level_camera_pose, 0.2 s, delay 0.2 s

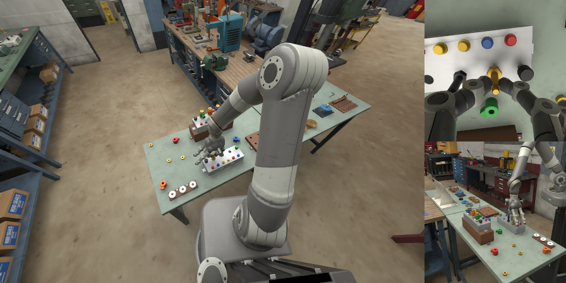R 9 757 455, -4 100 -2, -95 -4 -31, 6, tips 0 -16 175, 30 113 166, 0 13 178, -30 109 170. Base. Camera 867, 0 81 59, 100 0 0
R502689364496600498405496469006t500500500i500500500m500500500r500500500 B500500500

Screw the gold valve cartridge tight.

R502689364497600503418496556000t500528485i500487508m500459473
